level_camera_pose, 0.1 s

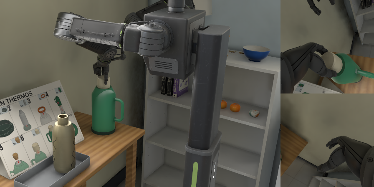R -105 484 1867, 1 100 0, -83 1 55, 68, tips 12 -1 105, 20 79 105, 5 80 105, -8 34 55, -18 33 50. L -153 564 1687, 0 100 0, 37 0 -93, 56, tips 12 -2 104, 20 -71 105, 5 -71 105, -9 -36 47, -18 -35 43. Base. Camera 828, 1 35 94, 100 -4 0
R474621717501600500417501555068t500500500i500500500m500500500r500500500l500500500 L462641672500600500537500407056t500500500i500500500m500500500r500500500l500500500 B500500500

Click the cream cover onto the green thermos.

L462639672500600500538500407058t500501500i500499500m500499500l501501501
